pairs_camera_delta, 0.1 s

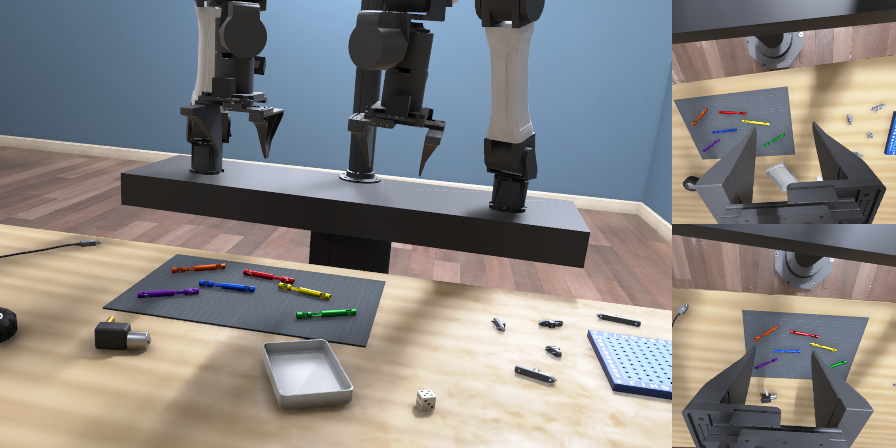R -147 -119 995, -7 96 27, 97 12 -19, 75. L 89 -90 943, -12 94 33, 97 18 -16, 75. Camera 361, 7 -96 -27

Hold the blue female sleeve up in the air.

R: grip=-17 | L: grip=-11
